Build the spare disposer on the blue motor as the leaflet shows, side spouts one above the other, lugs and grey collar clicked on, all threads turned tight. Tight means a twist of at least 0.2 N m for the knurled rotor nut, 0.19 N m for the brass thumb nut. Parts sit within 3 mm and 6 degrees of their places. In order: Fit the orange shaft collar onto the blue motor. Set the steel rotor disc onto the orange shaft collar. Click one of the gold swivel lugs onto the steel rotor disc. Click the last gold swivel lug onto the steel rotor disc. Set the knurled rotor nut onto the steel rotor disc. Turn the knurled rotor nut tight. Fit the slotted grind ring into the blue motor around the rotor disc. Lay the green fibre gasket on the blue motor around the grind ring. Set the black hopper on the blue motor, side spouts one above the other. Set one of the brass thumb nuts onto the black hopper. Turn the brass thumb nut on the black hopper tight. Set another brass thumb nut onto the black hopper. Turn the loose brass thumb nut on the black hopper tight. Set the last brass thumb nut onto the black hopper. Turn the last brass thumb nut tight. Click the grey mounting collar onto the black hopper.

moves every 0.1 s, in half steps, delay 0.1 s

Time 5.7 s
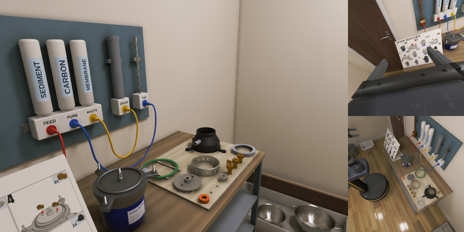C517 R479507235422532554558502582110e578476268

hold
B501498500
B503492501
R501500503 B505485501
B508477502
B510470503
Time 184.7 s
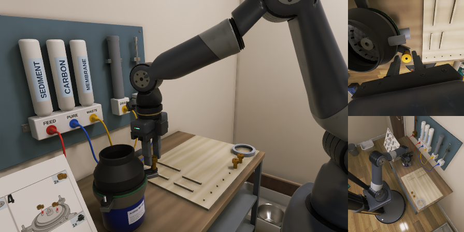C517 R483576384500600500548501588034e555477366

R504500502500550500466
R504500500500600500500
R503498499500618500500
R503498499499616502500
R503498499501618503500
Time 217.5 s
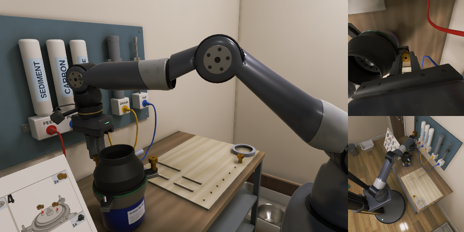C517 R442575390500600500415500553022e525506371

R503500497499570502500
R503500497499600502500
R503500497499616502500
R503500497500608500500
R503500499500566500500
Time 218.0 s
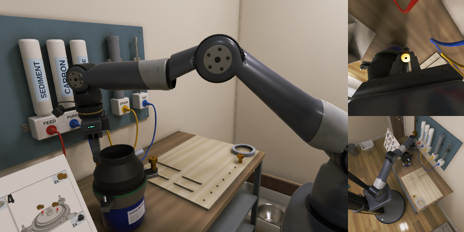C517 R442575390500600500488500599022e525506371

R503500499500522500500
R503500499500504500500
hold
R503500499500492500512
R503500499500450500500
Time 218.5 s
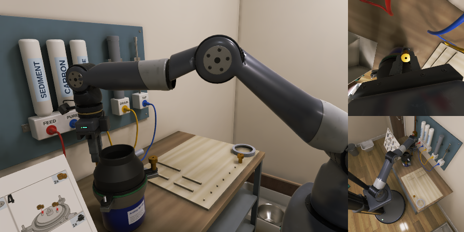C517 R442575389500600500495500600028e524507371

R503498499500406500500
R504496500500386500500
R504496502500384500500
R502498501500384500500
R502498501500382500500
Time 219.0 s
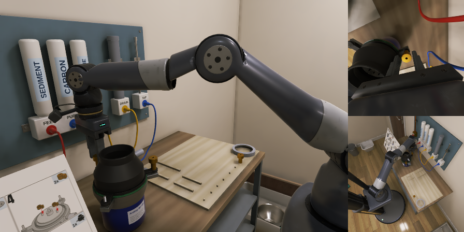C517 R442575389500600500413500550034e525506371

R504498500500382500500
R504496500500384500500
R502496501500382500500
R502498501500382500500
R504498500501382498500
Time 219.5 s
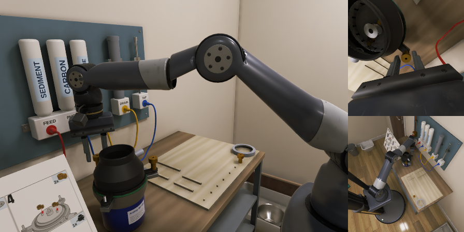C517 R442575389499600500418499443034e525506371

R504498500501384498500
R503498499500382500500
R502498501500382500500
R504496502500382500500
R504498502500382500500
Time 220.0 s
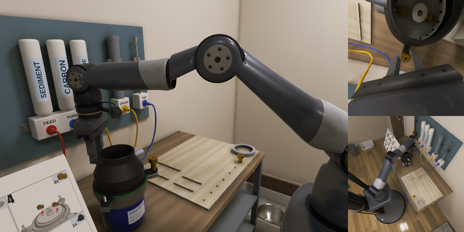C517 R442575389500600500513500401034e525506371

R504498500500382500500
R503498499500384500500
R503498499500384500500
R504498502500384500500
R504498502500384500500
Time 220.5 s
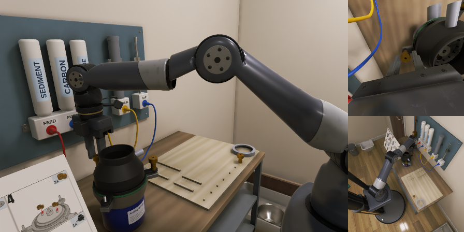C517 R442575389500600499595500468034e525507371

R502498501502382501500
R503498499502382501500
R503496499500384500500
R504496500500382500500
R504498502500390500500
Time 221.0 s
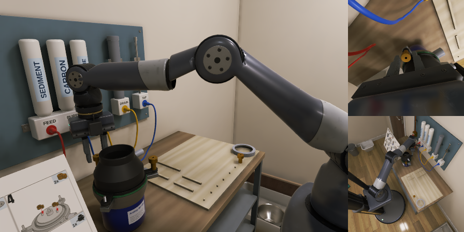C517 R442575389500600500571500571034e525506371

R504498502500430500500
hold
hold
hold
R503496499500550500466
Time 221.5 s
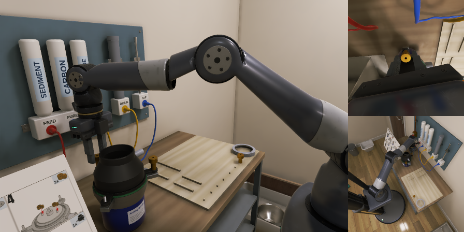C517 R443575389500600500546500589034e525507371

R503496499500598500500
R502498501499616502500
R502498501501618503500
R502498501500618500500
R502498501499618502500
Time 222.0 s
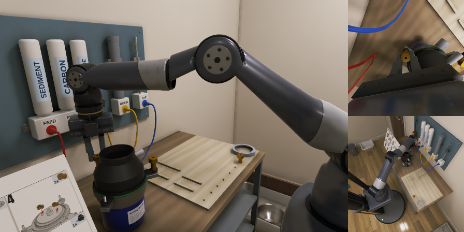C517 R442575389500600499600500506022e524507371

R502498501499616502500
R504498502499618502500
R504498500499618502500
R504498500501618503500
R504498500500618500500
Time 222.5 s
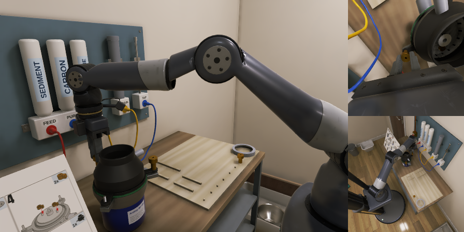C517 R442575389499600500550500413022e525506371

R504498500500616500500
R504498500500616500500
R505498498500614500500
R505498498500586500500
R505498498500554500500
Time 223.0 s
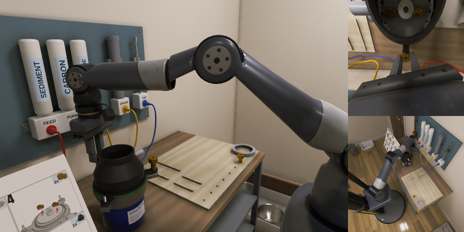C517 R442575390500600500453500412022e524507371

R505498498500540500500
R505498498500538500500
R505498498499538502500
R505498498499544502500
R505498498500572500500
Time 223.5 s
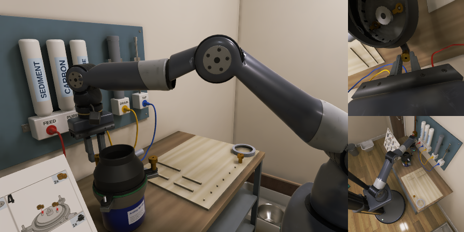C517 R442575390500600500422500437022e525506371

R505498498500600500500
R503498497499612502500
R503500497499616502500
R503500497499616502500
R503500497499616502500
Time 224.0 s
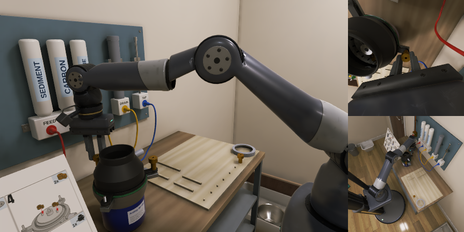C517 R442575390500600500403500524022e524507371

R502500496499616502500
R502500496501618503500
R502500496501616503500
R501500498501610503500
R501500498501570503500
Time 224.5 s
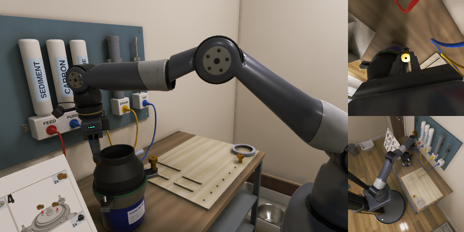C517 R443575390501600500487500599022e524507371

hold
hold
hold
R503498499500500500500
hold
hold
hold
R503498499500500500500
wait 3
R503498499500450500512
R501498498500400500500
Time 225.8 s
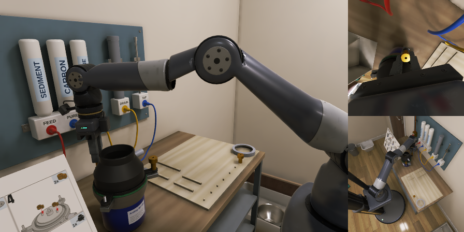C517 R443575390501600500493500600022e524507371

R503498499500384500500
R504498502500384500500
R504498502500382500500
R502498501500384500500
R502498501500384500500
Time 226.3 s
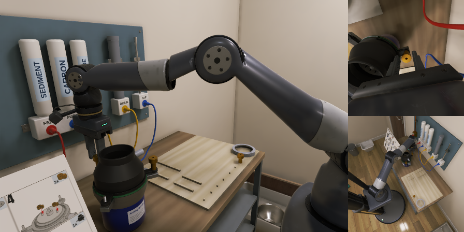C517 R442576389500600500408500539034e524507371

R504498502500384500500
R504498500500382500500
R504498500500384500500
R502498501500382500500
R502496501501382498500
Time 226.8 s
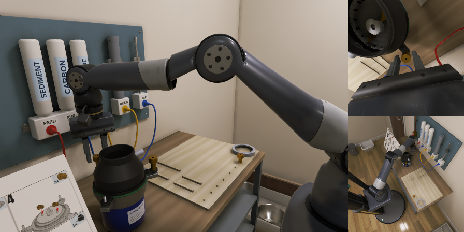C517 R442576389499600500424500435034e525506371

R504498500501384498500
R504498500500384500500
R504498502500382500500
R502498501500382500500
R503498499500382500500
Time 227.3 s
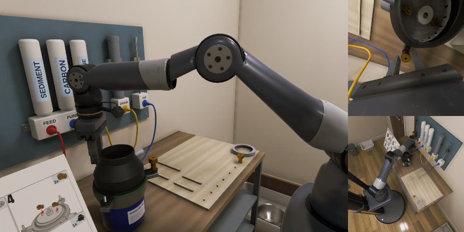C517 R442576389500600500525500403034e525506371

R504498500500384500500
R504496500500384500500
R502498501500382500500
R502498501502382501500
R504498500502382501500
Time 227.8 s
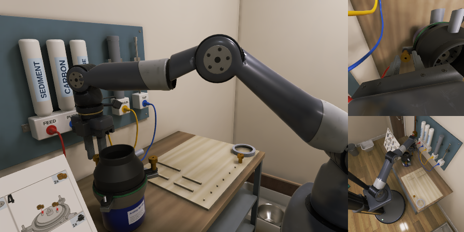C517 R442576389500600499598500479034e525507371

R504496500501384498500
R502498501501384498500
R502498501500384500500
R503496499500390500500
R504496500500432500500
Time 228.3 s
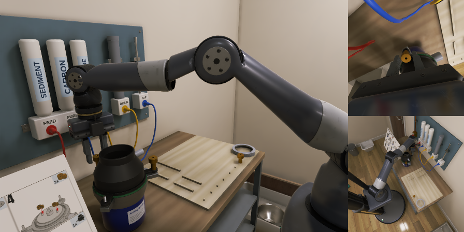C517 R442576389500600500563500578034e524507371

hold
hold
R502498501
hold
R502498501499508502466
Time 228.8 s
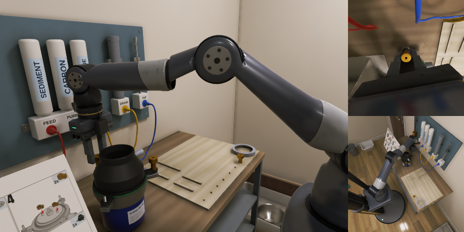C517 R442576389500600500546500589034e524507371

R504498502499548502500
R504498502500594500500
R503498499500612500500
R503498499500618500500
R503498499500616500500
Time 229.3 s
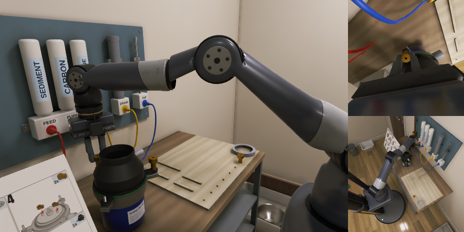C517 R442576389500600499592500539022e524507371

R503498499499618502500
R504498500499616502500
R504498500499616502500
R504498500499618502500
R504498500499618502500
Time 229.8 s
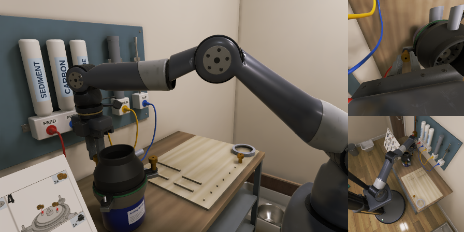C517 R442576389500600499576500435022e525507371

R504498500500618500500
R504498500500618500500
R504498500502618501500
R504498500502618501500
R504498500499618502500
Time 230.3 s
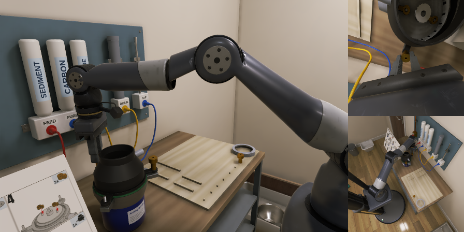C517 R442576390500600500475500403022e525507371

R504498500499616502500
R504498500500618500500
R504498500500618500500
R503498497499618502500
R503498497499616502500
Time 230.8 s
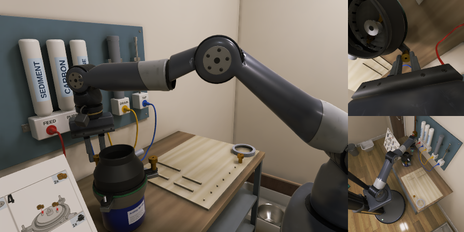C517 R442576390500600500402500479022e524507371

R503498497499618502500
R503498499501618503500
R503498499501616503500
R503498499499616502500
R503498499499618502500
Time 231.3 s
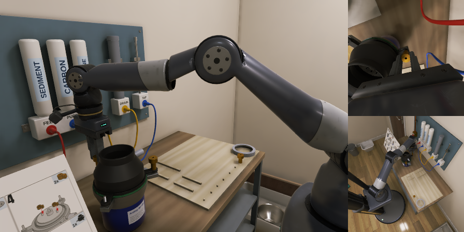C517 R442576390500600500438500578022e524507371

R503498499501610503500
R503498499501568503500
R503498499502524501500
hold
hold
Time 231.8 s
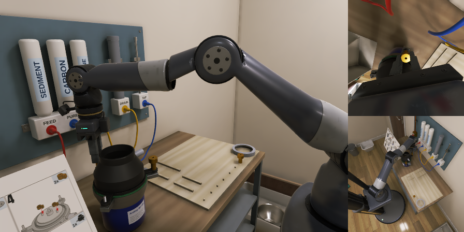C517 R442576390500600500498500600022e524507371

R503498499500450500512
R503498499500400500500
R502498501502382501500
R502498501502382501500
R504498502501382498500
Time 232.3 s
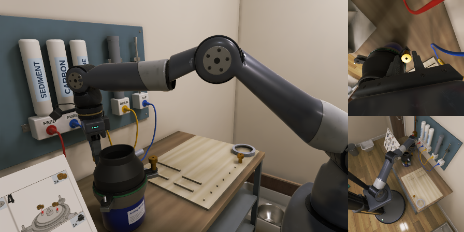C517 R442576389500600500433500575034e525507371

R504498502501384498500
R504498502500382500500
R504498500500384500500
R504498500500384500500
R502498501501382498500
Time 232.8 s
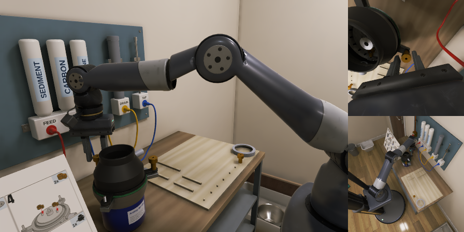C517 R443576389500600501404500474034e525506371

R502496501501384498500
R503498499500384500500
R503498499500382500500
R504498502501382498500
R502498501501384498500
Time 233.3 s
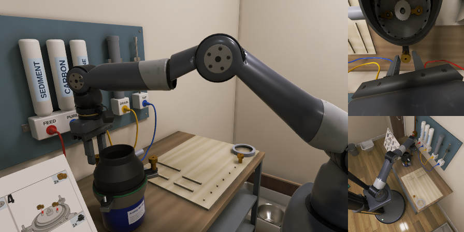C517 R442576389499600500481500402034e525506371

R502498501500382500500
R504498500500384500500
R504496500500384500500
R502496501500384500500
R502498501501382498500
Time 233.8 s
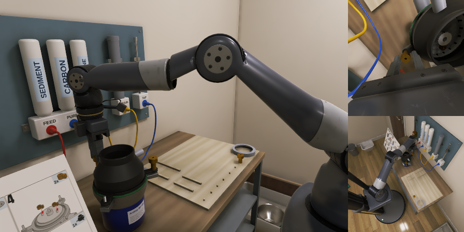C517 R442576389499600500579500439034e525506371

R504498500501382498500
R504498500500390500500
R504498502500432500500
R502498501500476500500
R503498499
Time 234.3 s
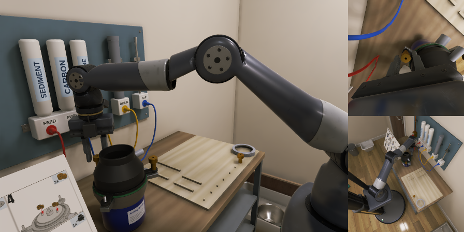C517 R442576390500600500598500520034e524507371

hold
hold
R502498501500544500466
R502498501499588502500
R504498502499604502500
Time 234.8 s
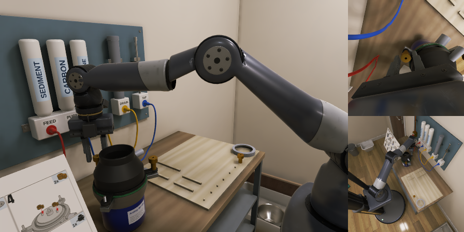C517 R442576389500600500600500498026e524507371

R504496502499604502500
R504496500500604500500
R504496500500604500500
R504496500500606500500
R504496500499604502500
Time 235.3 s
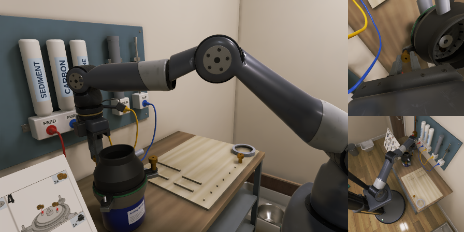C517 R442576389500600500553500415023e525507371

R504498500501604503500
R504498500500604500500
R504498500500604500500
R504498500500606500500
R504498500500604500500
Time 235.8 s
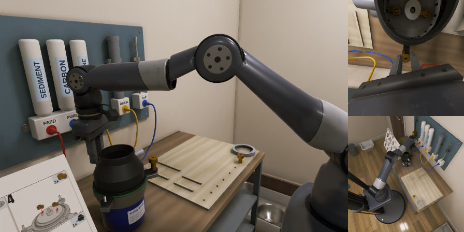C517 R442576390499600500458500409023e525506371

R504498500499604502500
R504498500499604502500
R504498500499602502500
R503498499499584502500
R503498499499564502500
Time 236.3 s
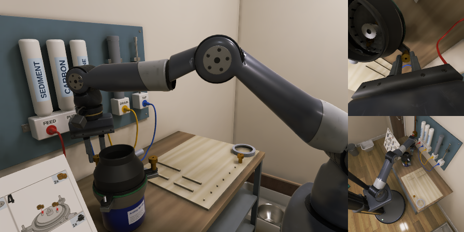C517 R442576390500600501402500483023e524507371

R503498499499556502500
R503498499499554502500
R503498499500482500500
hold
hold
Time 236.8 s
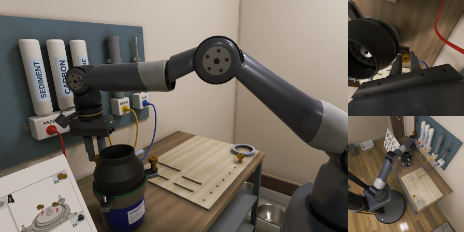C517 R442576389500600501400500503023e524507371

hold
hold
R504498502500508500500
R504498502500518500500
R504498502500518500500
hold
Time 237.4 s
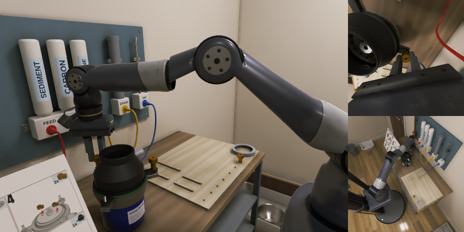C517 R442576389500600501400500509022e524507371

hold
R504498502500504500511
hold
hold
hold
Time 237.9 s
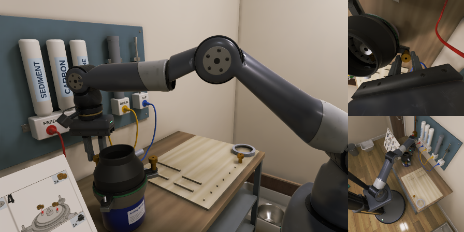C517 R442576390500600501401500511032e524507371

hold
hold
R503476499
R505454502503500503500
R522440514518506513500
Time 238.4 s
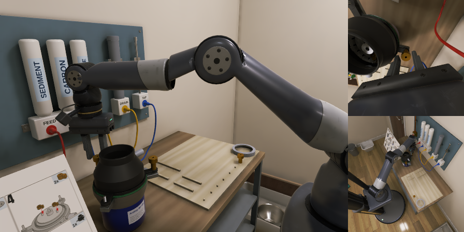C517 R442572390500600501401499512033e525505371

R540438527536514523500
R555452534544518524500
R563478540544518520500
R569494542540518518500
R573498542537518521500
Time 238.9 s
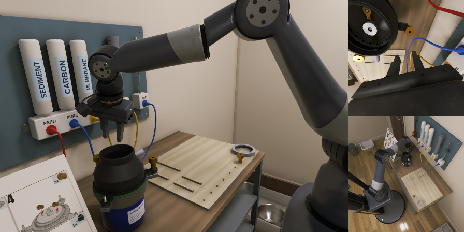C517 R457563399484591539406474522033e546483364

R583502545536518523500
R593508547531520523500
R605514550525524522500
R612518553519526522500
R620524555511530520500
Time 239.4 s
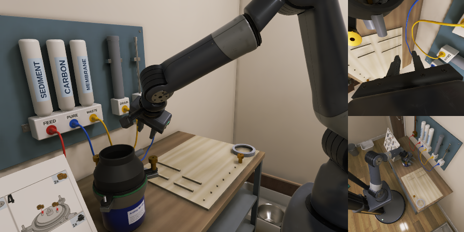C517 R483565412477572565420448530033e563472362

R624528555502532519500
R624530555495536515500
R624532552491538511500
R624536550484540506500
R627538549479542503500
